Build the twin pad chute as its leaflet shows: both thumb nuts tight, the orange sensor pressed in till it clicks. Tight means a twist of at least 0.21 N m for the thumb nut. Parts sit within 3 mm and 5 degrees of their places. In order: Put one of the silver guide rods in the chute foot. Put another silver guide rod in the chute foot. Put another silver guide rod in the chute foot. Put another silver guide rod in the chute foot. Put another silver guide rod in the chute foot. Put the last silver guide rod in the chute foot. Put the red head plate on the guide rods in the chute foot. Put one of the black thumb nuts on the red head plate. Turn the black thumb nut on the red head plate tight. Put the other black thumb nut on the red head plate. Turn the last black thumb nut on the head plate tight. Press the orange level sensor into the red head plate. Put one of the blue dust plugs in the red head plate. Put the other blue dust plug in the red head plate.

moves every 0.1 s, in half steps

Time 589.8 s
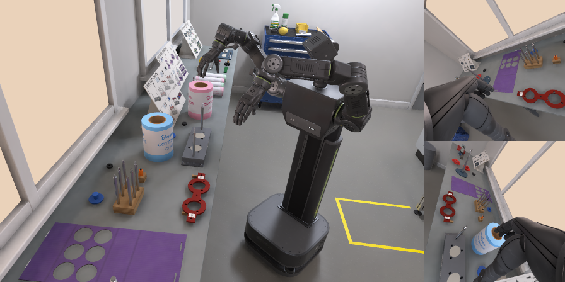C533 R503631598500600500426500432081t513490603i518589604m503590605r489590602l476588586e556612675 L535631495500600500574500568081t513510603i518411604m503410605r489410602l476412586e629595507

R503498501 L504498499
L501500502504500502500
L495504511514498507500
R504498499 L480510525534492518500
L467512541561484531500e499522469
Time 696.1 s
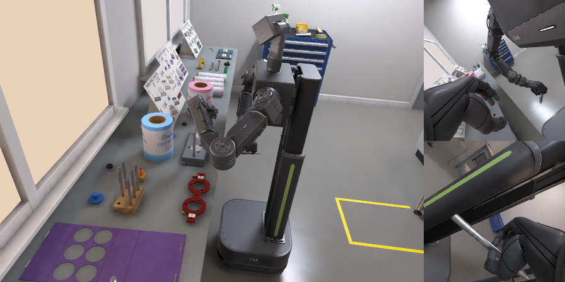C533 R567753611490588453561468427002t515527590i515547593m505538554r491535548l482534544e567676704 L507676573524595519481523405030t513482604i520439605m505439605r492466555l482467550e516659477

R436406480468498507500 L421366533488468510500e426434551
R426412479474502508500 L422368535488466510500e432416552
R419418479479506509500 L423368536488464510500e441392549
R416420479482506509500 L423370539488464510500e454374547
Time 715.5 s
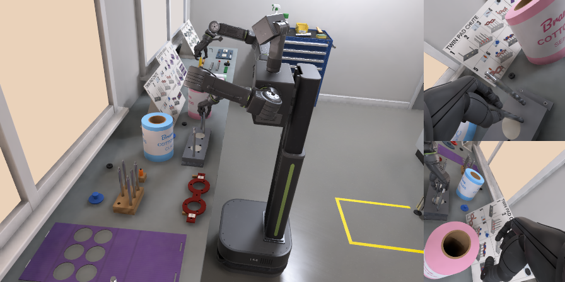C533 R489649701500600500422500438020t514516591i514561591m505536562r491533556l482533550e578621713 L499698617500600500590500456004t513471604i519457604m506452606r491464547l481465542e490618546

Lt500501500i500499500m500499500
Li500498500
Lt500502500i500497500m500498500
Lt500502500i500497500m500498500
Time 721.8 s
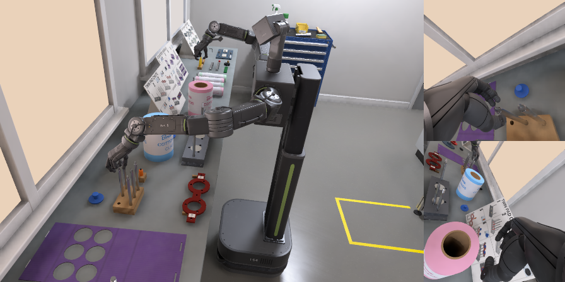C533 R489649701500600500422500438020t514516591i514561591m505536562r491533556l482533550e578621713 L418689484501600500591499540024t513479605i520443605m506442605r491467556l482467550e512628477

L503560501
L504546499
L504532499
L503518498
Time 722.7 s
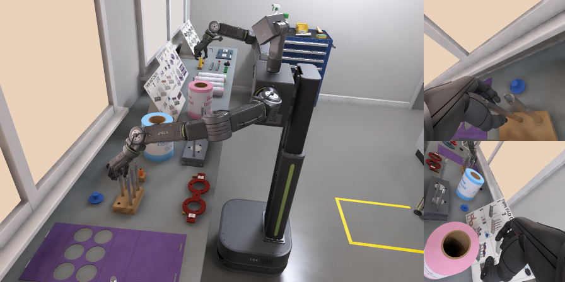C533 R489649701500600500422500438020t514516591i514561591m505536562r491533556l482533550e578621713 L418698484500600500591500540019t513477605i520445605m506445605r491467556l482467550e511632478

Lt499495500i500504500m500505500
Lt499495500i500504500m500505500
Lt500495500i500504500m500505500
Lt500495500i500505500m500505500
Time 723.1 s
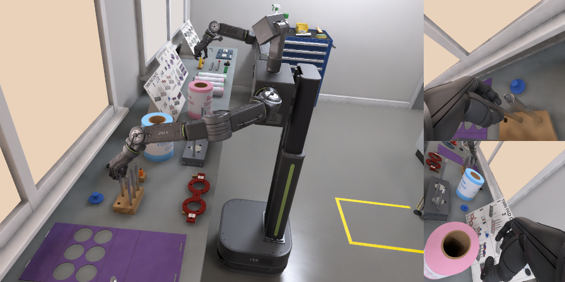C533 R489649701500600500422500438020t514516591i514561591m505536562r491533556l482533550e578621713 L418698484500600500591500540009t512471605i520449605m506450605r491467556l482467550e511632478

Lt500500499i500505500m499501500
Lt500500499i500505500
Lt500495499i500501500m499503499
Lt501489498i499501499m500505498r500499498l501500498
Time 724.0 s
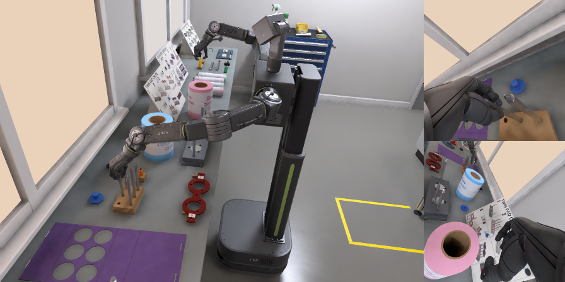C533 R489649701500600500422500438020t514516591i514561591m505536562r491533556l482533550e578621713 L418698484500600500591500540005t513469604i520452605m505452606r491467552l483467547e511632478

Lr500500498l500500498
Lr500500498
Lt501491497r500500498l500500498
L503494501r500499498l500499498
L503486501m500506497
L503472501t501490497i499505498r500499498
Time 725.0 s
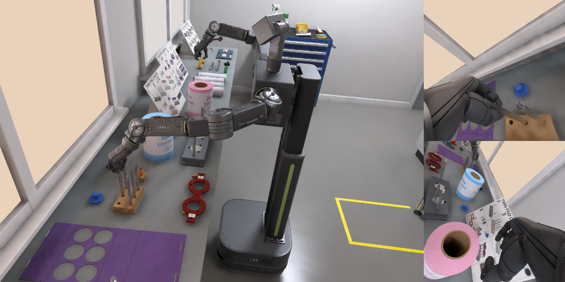C533 R489649701500600500422500438020t514516591i514561591m505536562r491533556l482533550e578621713 L418687484500600500591500540004t513469605i520452605m505452605r492465548l482466543e513629476

L502364499r500499499
L504352502e503452508
L506346508500502500500e502446513
L513354523500506500500e500448514
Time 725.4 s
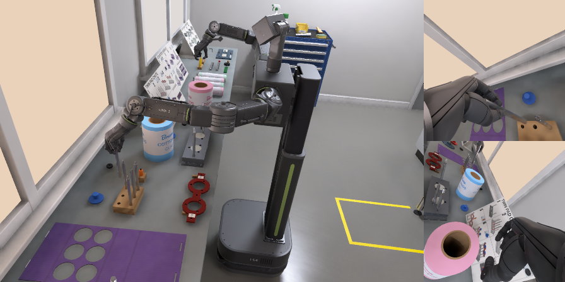C533 R489649701500600500422500438020t514516591i514561591m505536562r491533556l482533550e578621713 L418664484500600500592500540004t513469604i520452605m505452605r492464547l481465542e514621477

L523372542500510500500e507452510
L537400567500514500500
L550432594500520500500
L562460615500526500500
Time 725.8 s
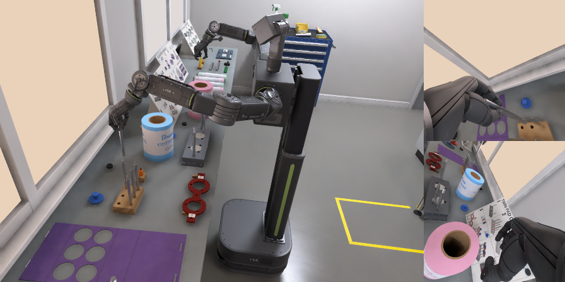C533 R489649701500600500422500438020t514516591i514561591m505536562r491533556l482533550e578621713 L423645494500600500594500533004t513469604i520452605m505452605r492464547l481465542e516615477

L570480631500530500500e517478496
L574492641499530498500e514470503
L576498644501532497500t500490497e507468510
L577500646501532497500e498470516
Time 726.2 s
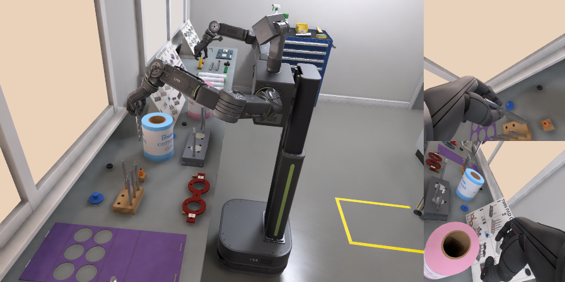C533 R489649701500600500422500438020t514516591i514561591m505536562r491533556l482533550e578621713 L435643517499600499599501516004t513469604i520452605m505452605r492464547l481465542e519611476

L577500646502532499500e495462525
L576500644502532499500e489458531
L576500644503532498500e482460538
L576500644503532498500e475464545
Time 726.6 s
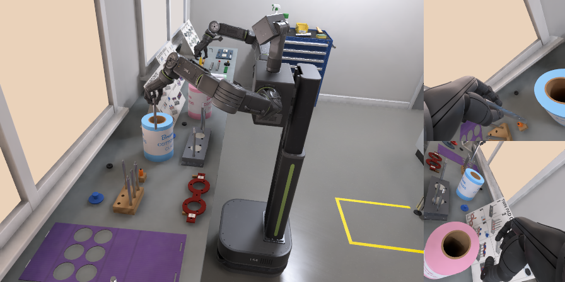C533 R489649701500600500422500438020t514516591i514561591m505536562r491533556l482533550e578621713 L448642542499600499600501498004t513469604i520452605m505452605r492464547l481465542e518604481

L577500646502532499500e470464556
L577500646502532499500e468462564
L577500646502532499500e466462573
L577500646502532499500e465462581
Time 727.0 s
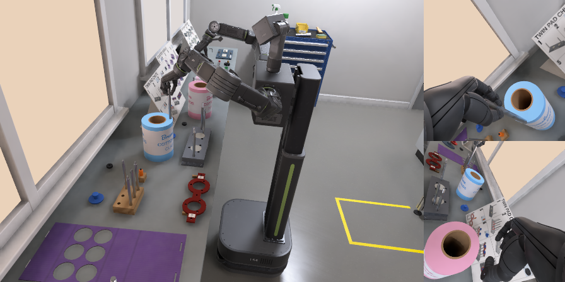C533 R489649701500600500422500438020t514516591i514561591m505536562r491533556l482533550e578621713 L460642567499600500598501479004t513469604i520452605m505452605r492464547l481465542e513597491

L578504643502532499500e465466588
L576514641502532499500e462472595
L574532638502532499500e462480602
L569558630502530499500e455500602
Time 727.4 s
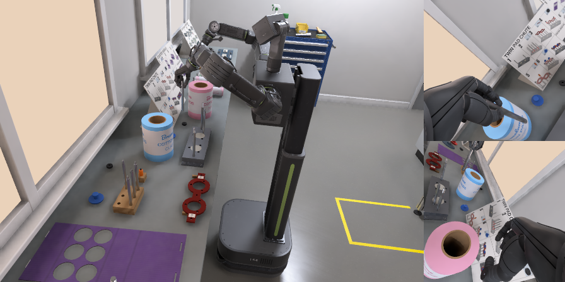C533 R489649701500600500422500438020t514516591i514561591m505536562r491533556l482533550e578621713 L473644591499600499592500462004t513469604i520452605m505452605r492464547l481465542e507592507

L561586613503526498500e450522598
L550612590503520498500
L537632564503514498500
L526638540502510499500
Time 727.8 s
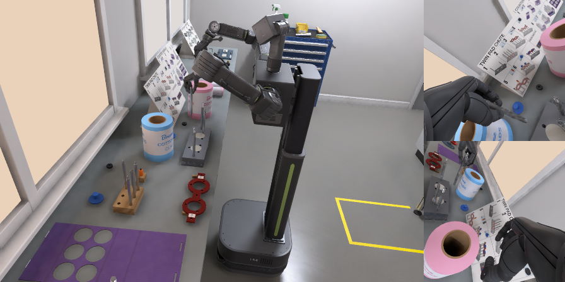C533 R489650701500600500422500438020t514516591i514561591m505536562r491533556l482533550e578621713 L481661608500600499587500451004t513469604i520452605m505452605r492464547l481465542e499596523

L519632521
L511614509e466560539
L508594502e473552525
L506570498e481540518
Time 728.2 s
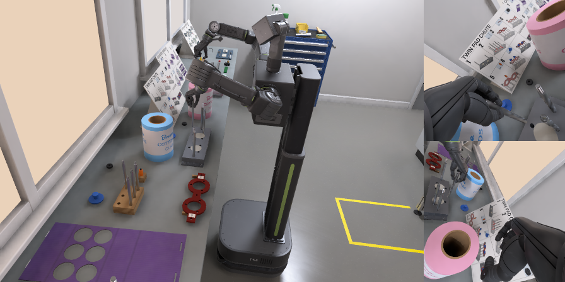C533 R489649701500600500422500438020t514516591i514561591m505536562r491533556l482533550e578621713 L483682611500600499586500448004t513469605i520452605m505452605r492464547l481465542e493607530

L505548497e487530509
L503528498e492518506
Le496510505
L502504499
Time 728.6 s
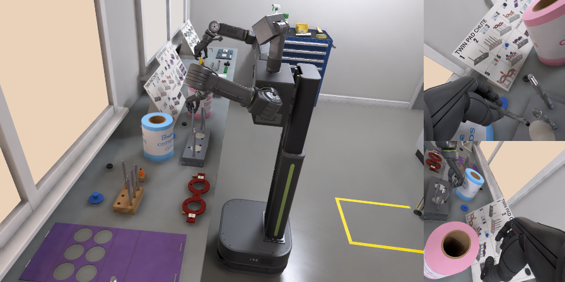C533 R489649701500600500422500438020t514516591i514561591m505536562r491533556l482533550e578621713 L484688611500600500586500448004t513469605i520452605m505452605r492464547l481465542e491611531

hold
hold
hold
hold
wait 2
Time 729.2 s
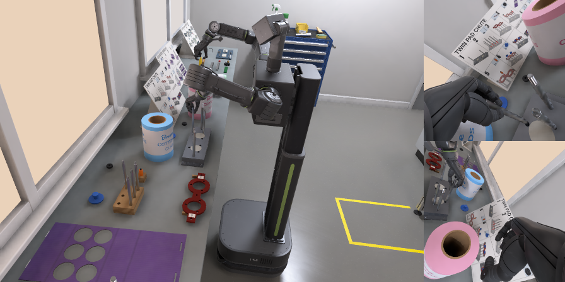C533 R489649701500600500422500438020t514516591i514561591m505536562r491533556l482533550e578621713 L484689611500600500586500448004t513469605i520452605m505452605r492464547l481465542e491611532

hold
L502496496
Lt499490497m500507497
hold
L502498496
hold
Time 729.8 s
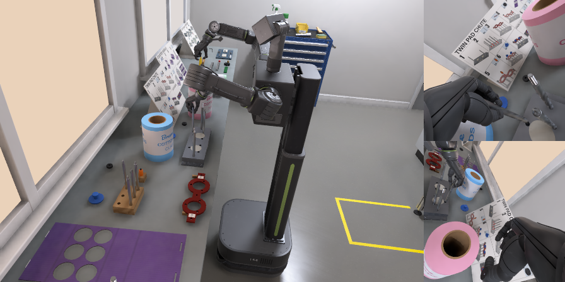C533 R489649701500600500422500438020t514516591i514561591m505536562r491533556l482533550e578621713 L484689611500600500586500448004t512469605i520452605m505452605r492464547l481465542e491611531

hold
L501500494
L503500493
L503504491
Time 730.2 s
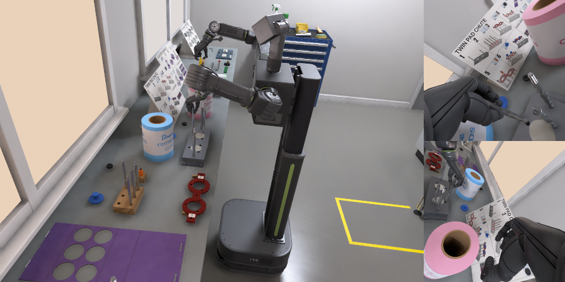C533 R489649701500600500422500438020t514516591i514561591m505536562r491533556l482533550e578621713 L484689610500600500586500448004t512469605i520452605m505452605r492464547l481465542e491611531

L503508491
L504512492
L503512493
L502514496
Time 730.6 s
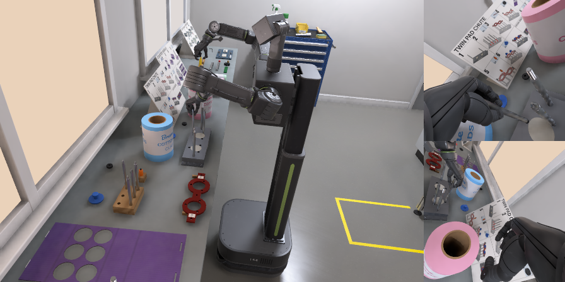C533 R489649701500600500422500438020t514516591i514561591m505536562r491533556l482533550e578621713 L484691609500600500586500448004t512469605i520452605m505452605r492464547l481465542e491612530

L501514497
L502512499
L502508499
Lt501490497
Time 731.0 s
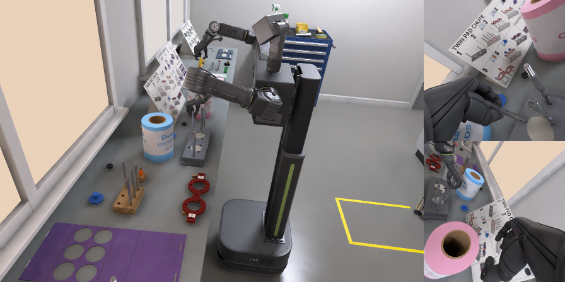C533 R489649701500600500422500438020t514516591i514561591m505536562r491533556l482533550e578621713 L484693609500600500586500448004t512469605i520452605m505452605r492464547l481465542e490614531

hold
hold
L506508501
L507516503
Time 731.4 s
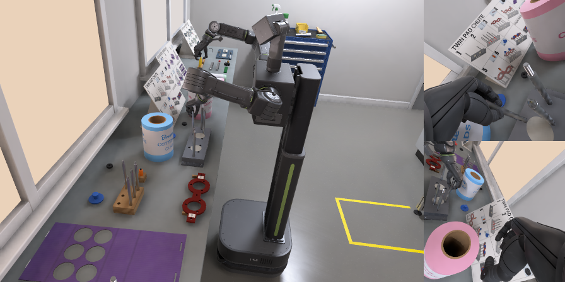C533 R489649701500600500422500438020t514516591i514561591m505536562r491533556l482533550e578621713 L484694610500600500586500448004t512469605i520452605m505452605r492464547l481465542e490614531

L505524504
L504526502t501492498i499503499m500505498
Lt500497499i500501499m500502499
L503508498t500501500i500499500m500499500e495516496
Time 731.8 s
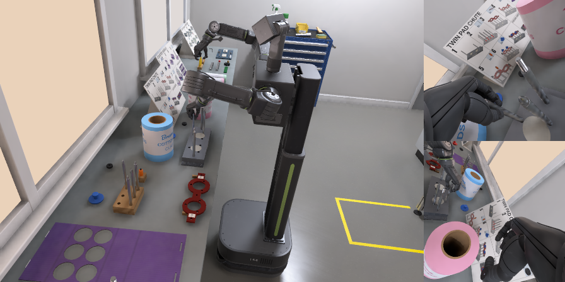C533 R489649701500600500422500438020t514516591i514561591m505536562r491533556l482533550e578621713 L484698610500600500586500448005t513470605i520452605m506452606r492464547l481465542e489618533

Lt500501500i500499500m500499500e497510495
Lt500502500i500498500m500498500
Lt500502500i500497500m500497500
Lt500506500i500494500m500494500r500501501l500500501
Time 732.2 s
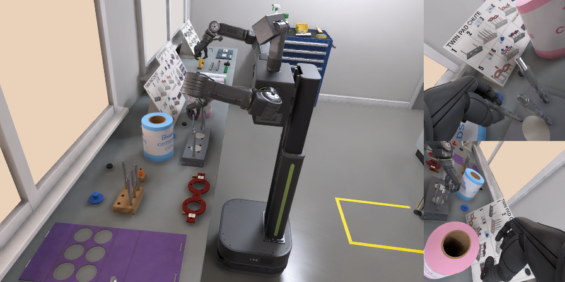C533 R489649701500600500422500438020t514516591i514561591m505536562r491533556l482533550e578621713 L485698610500600500586500448010t513472605i520450605m506450606r492464547l481465542e489619532

Lt500507499i500493500m500493499r500502503l501502502
Lr500501505l500501503
Lm500497500r500501504l501502505
Lt500501500
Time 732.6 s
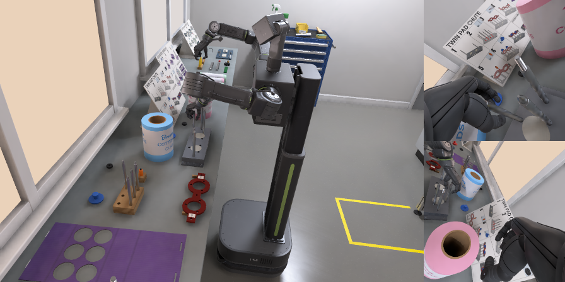C533 R489649701500600500422500438020t514516591i514561591m505536562r491533556l482533550e578621713 L485698610500600500586500448023t512478604i520443605m506443605r492466551l482466546e489619532

Lr500499503l500500503
Lr500499503l500500501
Ll500500502
hold
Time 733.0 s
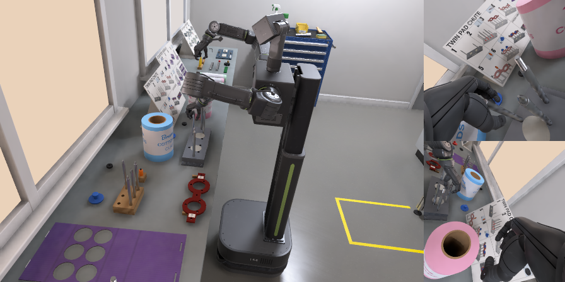C533 R489649701500600500422500438020t514516591i514561591m505536562r491533556l482533550e578621713 L485698610500600500586500448023t512479604i520443605m506443605r492465554l482467549e489619532

Lr500501501
hold
L502494499
L502484499
L501462497
L502436496
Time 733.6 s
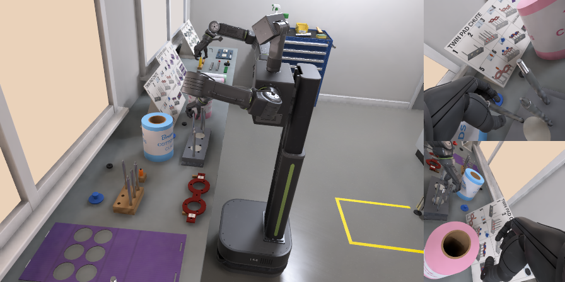C533 R489649701500600500422500438020t514516591i514561591m505536562r491533556l482533550e578621713 L484696611500600500586500448023t512479604i520443605m506443605r492466555l482467550e489618532

L501412494e520442480
L498398489e526432471
L488404472e528440452
L473428444e528460426
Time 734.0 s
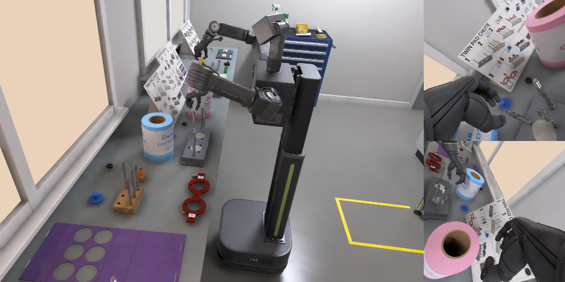C533 R489649701500600500422500438020t514516591i514561591m505536562r491533556l482533550e578621713 L484680609500600500586500448023t512479604i520443605m506443605r492466555l482467550e493607527

L454456413e528484400
L438476385e532502378
L427486364e541516365
L422492350500500500500e553524362
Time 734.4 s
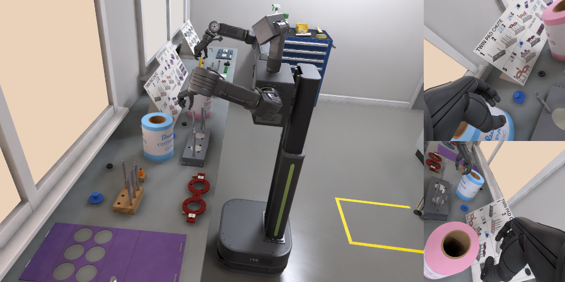C533 R489649701500600500422500438020t514516591i514561591m505536562r491533556l482533550e578621713 L474674592500600500586500448023t512479604i520443605m506443605r492466555l482467550e498606507

L415494338e564532364
L407496327e572538373
L404496322e571542390
L408498328e564542412
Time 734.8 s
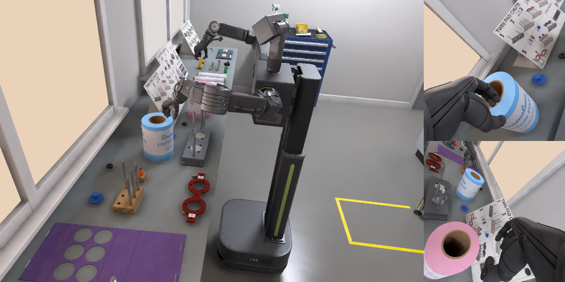C533 R489649701500600500422500438020t514516591i514561591m505536562r491533556l482533550e578621713 L458674563500600501585500448023t512479604i520443605m506443605r492466555l482467550e510613484

L409500330e554542433
L406504325e542540451
L404508322e529542464
L407510327e513536480
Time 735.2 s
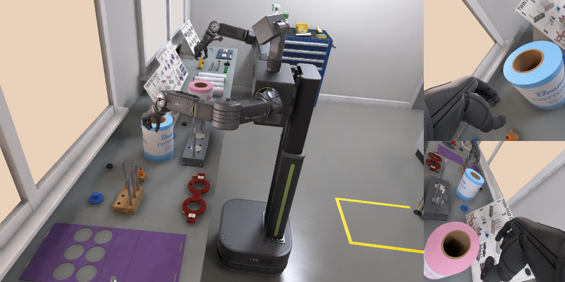C533 R489649701500600500422500438020t514516591i514561591m505536562r491533556l482533550e578621713 L441674534501600501585500448023t512479604i520443605m506443605r492466555l482467550e518620474

L414512337e498530494
L420512349
L430510369
L442510390
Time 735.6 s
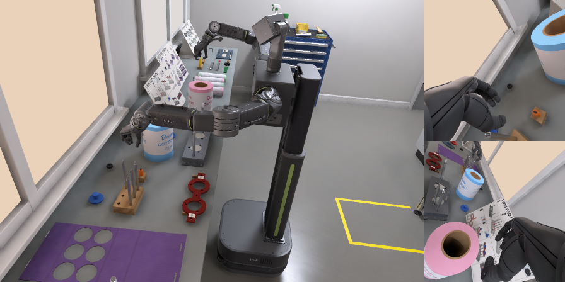C533 R489649701500600500422500438020t514516591i514561591m505536562r491533556l482533550e578621713 L426676507501600501586500448023t512479604i520443605m506443605r492466555l482467550e516625474

L455506417
L471504445
L485502469
L494500487
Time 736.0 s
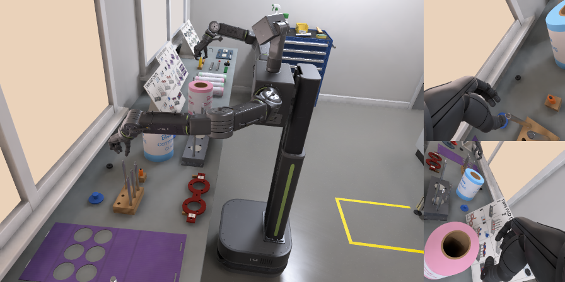C533 R489649701500600500422500438020t514516591i514561591m505536562r491533556l482533550e578621713 L420677495500600501586500448023t512479604i520443605m506443605r492466555l482467550e513628476

L498500497
hold
hold
hold
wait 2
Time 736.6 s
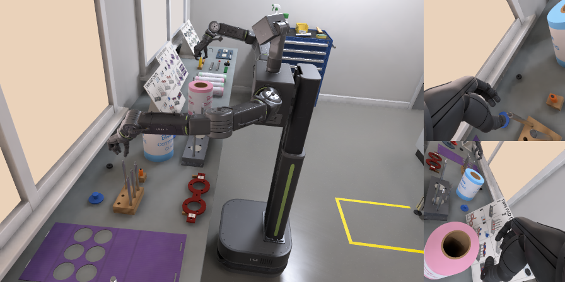C533 R489649701500600500422500438020t514516591i514561591m505536562r491533556l482533550e578621713 L419678495500600500586500448023t512479604i520443605m506443605r492466555l482467550e512628477

L503498501
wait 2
L503506501
L506516501
L506532501
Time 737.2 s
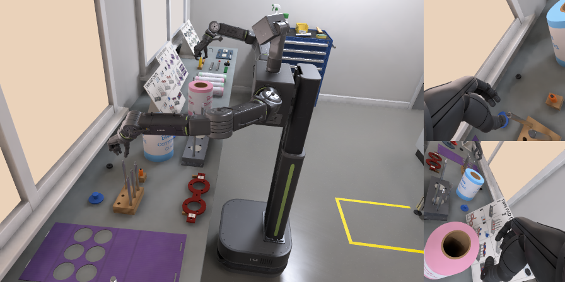C533 R489649701500600500422500438020t514516591i514561591m505536562r491533556l482533550e578621713 L420679495500600500586500448023t512479604i520443605m506443605r492466555l482467550e512629477

L504546499
L503558501e493518504
L503564501e492520506
L503564501e492524506
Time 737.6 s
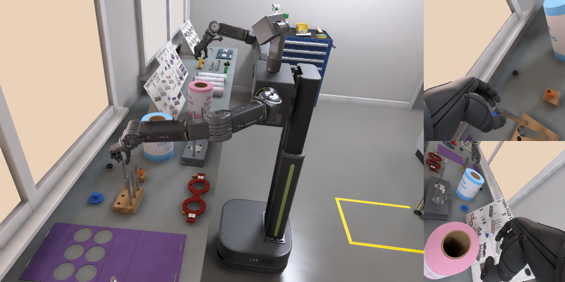C533 R489649701500600500422500438020t514516591i514561591m505536562r491533556l482533550e578621713 L420689496500600500586500448023t512479604i520443605m506443605r492466555l482467550e511632477

L502560499e493524507
L502548499
L502532499
L504518499
